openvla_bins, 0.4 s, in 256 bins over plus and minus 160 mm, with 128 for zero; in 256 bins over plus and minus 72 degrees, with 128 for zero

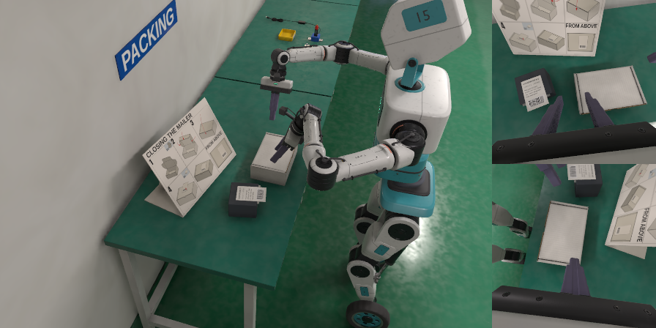R 115 -204 1934, -10 91 41, -96 -20 21, 0. L 119 -40 1750, -41 52 75, 32 -68 66, 53. Base. Camera 1341, 0 -73 -68

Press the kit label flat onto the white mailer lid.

128 125 129 129 128 128 0 100 180 82 89 117 169 56 128 128 128
